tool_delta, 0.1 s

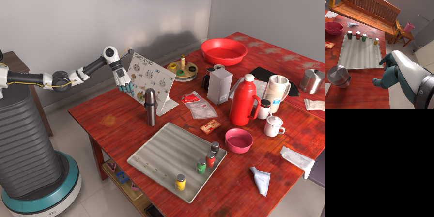R -174 804 1114, 21 97 8, 40 -1 -92, 31, tips 15 15 124, 15 79 125, 6 44 74, -10 40 66, -22 39 60. Base. Camera 1124, 0 64 77, 100 0 0

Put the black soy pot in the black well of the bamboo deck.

R500500499500500500501t500500500i500500500m500500499r500500500l500500500 B491461520
